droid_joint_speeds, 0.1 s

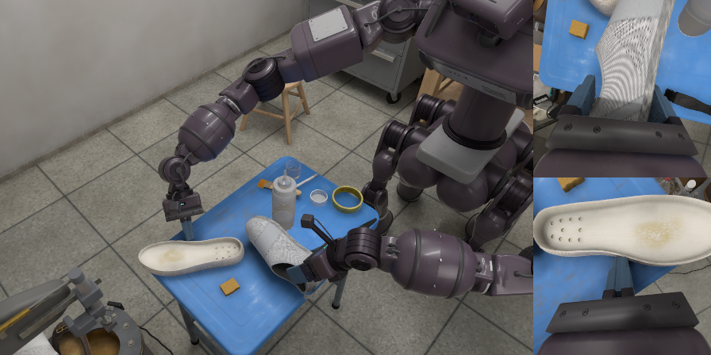R joints 97 60 -54 44 -62 54 -77, 929 -353 24, 31 56 -77, 88 -47 1, 0. L joints 98 40 -55 85 -117 50 -34, 814 -56 71, 25 -59 -76, -96 -5 -28, 76. Torso joints 7. Camera 1227 224 894, -49 -48 -73, -70 72 0

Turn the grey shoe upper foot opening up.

[0.00, -0.01, 0.00, -0.01, 0.00, 0.00, -0.01, 1.00, -0.15, 0.07, 0.01, 0.22, -0.80, -0.28, 0.22, 0.29, 0.000]
